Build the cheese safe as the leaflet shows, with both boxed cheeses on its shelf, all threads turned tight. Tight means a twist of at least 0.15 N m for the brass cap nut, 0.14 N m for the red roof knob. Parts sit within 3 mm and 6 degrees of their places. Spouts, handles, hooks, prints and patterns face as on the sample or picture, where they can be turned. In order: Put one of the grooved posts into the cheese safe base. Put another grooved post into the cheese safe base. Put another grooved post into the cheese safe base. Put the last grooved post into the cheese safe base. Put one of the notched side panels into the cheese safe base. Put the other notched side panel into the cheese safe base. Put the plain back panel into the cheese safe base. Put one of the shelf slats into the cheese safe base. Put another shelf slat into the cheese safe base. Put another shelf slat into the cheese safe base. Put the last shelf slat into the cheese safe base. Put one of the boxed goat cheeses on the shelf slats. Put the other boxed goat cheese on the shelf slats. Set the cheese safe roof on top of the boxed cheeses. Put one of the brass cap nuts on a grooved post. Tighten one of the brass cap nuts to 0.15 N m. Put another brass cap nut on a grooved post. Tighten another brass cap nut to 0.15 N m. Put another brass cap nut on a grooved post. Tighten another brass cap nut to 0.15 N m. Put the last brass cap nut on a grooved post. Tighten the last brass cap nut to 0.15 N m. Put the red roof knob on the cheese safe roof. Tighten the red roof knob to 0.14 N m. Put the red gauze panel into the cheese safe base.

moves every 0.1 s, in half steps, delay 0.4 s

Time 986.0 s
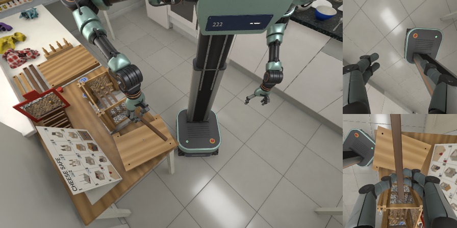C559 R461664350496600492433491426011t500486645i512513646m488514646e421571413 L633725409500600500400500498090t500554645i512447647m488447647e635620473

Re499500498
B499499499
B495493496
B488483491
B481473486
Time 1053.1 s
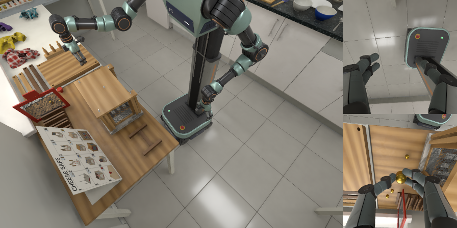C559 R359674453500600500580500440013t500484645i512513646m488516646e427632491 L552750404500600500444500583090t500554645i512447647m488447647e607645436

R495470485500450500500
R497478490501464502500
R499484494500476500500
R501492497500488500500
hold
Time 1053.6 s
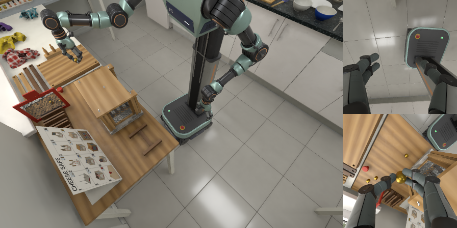C559 R357666448500600500600500490013t500485645i512513646m488516646e425625487 L552750404500600500444500583090t500554645i512447647m488447647e607645436

R503498501
hold
B500500501
B499500507
B498500519
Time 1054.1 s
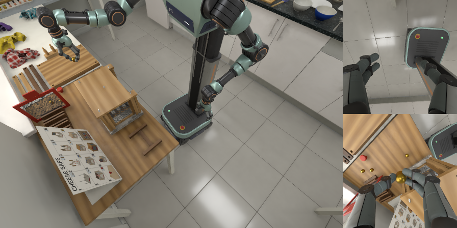C559 R356662446500600500599500510013t500485645i512513646m488516646e424622485 L552750404500600500444500583090t500554645i512447647m488447647e607645436

B496500533
B494499546
B493499556
B492499565
B491500570
B491499573
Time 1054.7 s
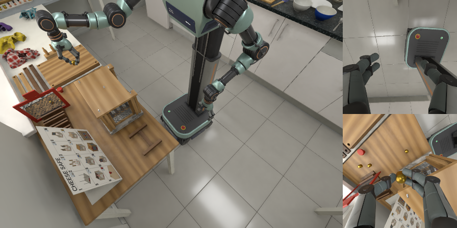C559 R359663437500600500599500516013t500485645i512513646m488516646e424622479 L556750405500600500439500580090t500554645i512447647m488447647e610645441

Rt500510496i500496499 B491499572
B492499569
B492499565
B493499557
B494500547
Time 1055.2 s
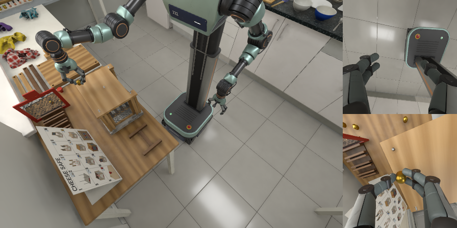C559 R379663398500600500592500540013t500485645i512513646m488516646e431622455 L578750416500600500422500562090t500554645i512447647m488447647e621645464

B496500534
B498500522
hold
hold
Rt500509497
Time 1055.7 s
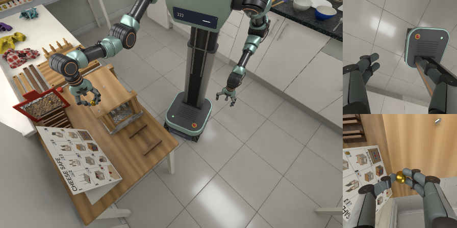C559 R405662367500600500580500560013t500485645i512514646m488516646e442622435 L594750430500600500410500543090t500554645i512447647m488447647e625645487

Ri500496499 L501498502
hold
Rm500490496
Rt500509497i500497499
hold
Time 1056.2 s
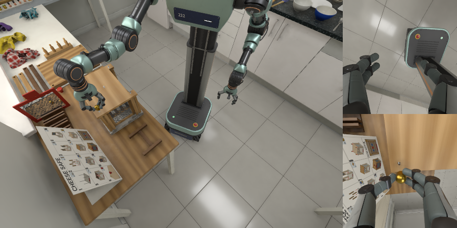C559 R409663362500600500578500563013t500485645i512514646m488516646e445622431 L596750432500600500408500539090t500554645i512447647m488447647e625645490

Rt500508497m500491496
Rt500507497i500498499
R502500504
R500510504m500491497
R498522505t500509497i500497499
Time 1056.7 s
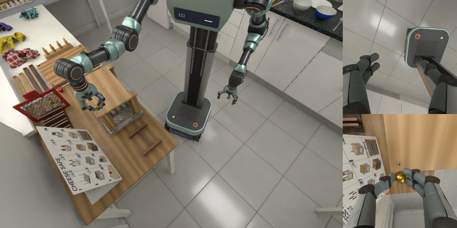C559 R409663362500600500578500563014t500484645i512514646m488516646e445622431 L597750432500600500408500539090t500554645i512447647m488447647e625645490

R496526506t500510496i500496499m500489496
R496524506499500498500i500495499
R498512505
Ri500496499
hold
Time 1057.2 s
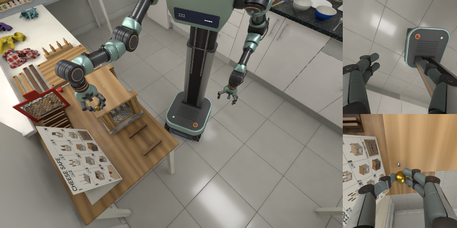C559 R409665363500600500578500563014t500484645i512514646m488516646e445623432 L597750432500600500408500539090t500554645i512447647m488447647e625645490

hold
R496500504t500508497i500497499m500490497
R491502509498502501500
R488502511
R489500510t500507497
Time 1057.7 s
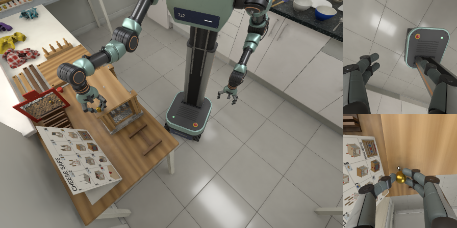C559 R409669363501600500578500563013t500485645i512514646m488516646e444624433 L597750432500600500408500539090t500554645i512447647m488447647e625645490

R495500507m500491496
R500498504i500498499
hold
Rt500508497i500497499
Rt500510496i500496498m500489496
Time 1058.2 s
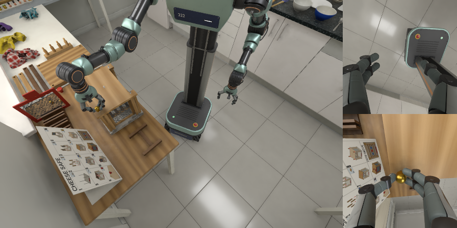C559 R406669365500600499579500562014t500484645i512514646m488516646e443625434 L596750432500600500408500539090t500554645i512447647m488447647e625645490

R502502504500498500500i500495498
R502506504
R502506504t500511496
R501506502m500488496
R501508502
R501506502
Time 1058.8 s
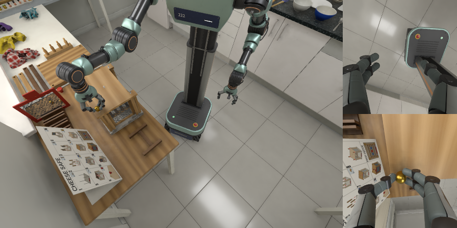C559 R406670365500600499578500562013t500484645i512513646m488516646e443625435 L597750432500600500408500539090t500554645i512447647m488447647e625645490

R501504502
hold
R501498502
hold
hold
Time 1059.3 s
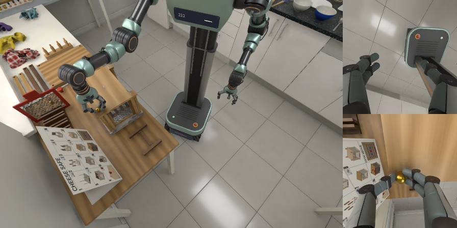C559 R406672365500600499578500563013t500485645i512513646m488516646e443626435 L597750432500600500408500539090t500554645i512447647m488447647e625645490

hold
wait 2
R502498504500544500500t500509496i500496499m500489496
R502498504500590500500
R502498504500608500500
R502498504500606500500
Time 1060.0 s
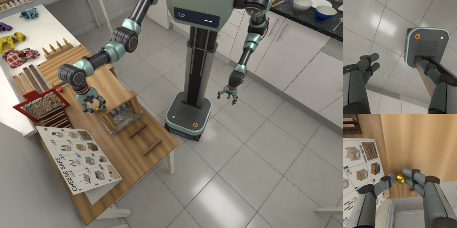C559 R406672365501600499578500563013t500485645i512513646m488516646e443626435 L597750432500600500408500539090t500554645i512447647m488447647e625645490

R502498504500606500500
R502498504500606500500
R501498502500608500500
R501498502500610500500
R501498502500608500500
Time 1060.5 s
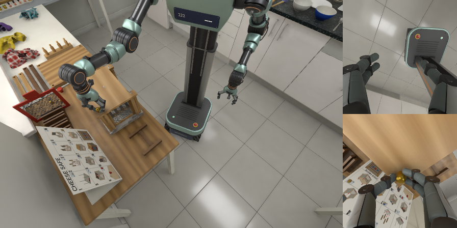C559 R406672366500600499600500494013t500484645i512513646m488516646e444627435 L597750432500600500408500539090t500554645i512447647m488447647e625645490

R501500502500606500500
R501498502500608500500
R501498502500610500500
R501500502500610500500
R499500503500608500500
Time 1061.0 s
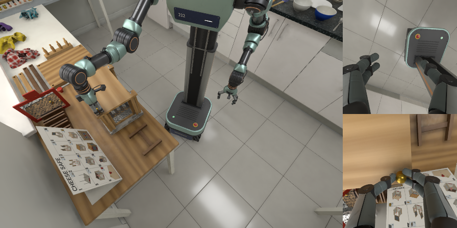C559 R407672366500600500548500412013t500484645i512513646m488516646e444627435 L597750433500600500408500539090t500554645i512447647m488447647e625645490

R499498503500608500500
R498498501500610500500
R498500501500610500500
R499500503500608500500
R499498503500608500500t500511496
